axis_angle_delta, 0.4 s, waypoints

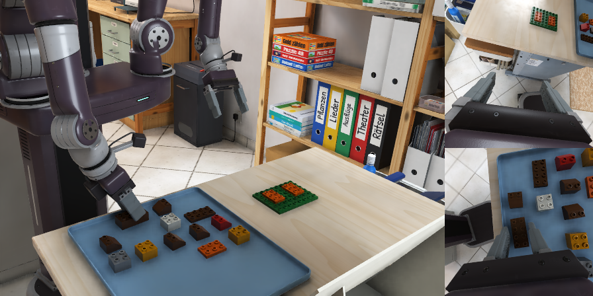R 379 -166 39, 8 45 -89, 99 -17 0, 41. L 261 311 108, 60 -18 -78, -21 -97 6, 94. Base. Camera 1020 -665 537, -57 71 -41, 77 64 4

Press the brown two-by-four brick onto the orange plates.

right position: 0.0 0.0 -1.4; rotation: -0.66 -0.62 0.41 0.3
left position: 0.0 0.0 0.0
base: 0.0 0.0 0.1
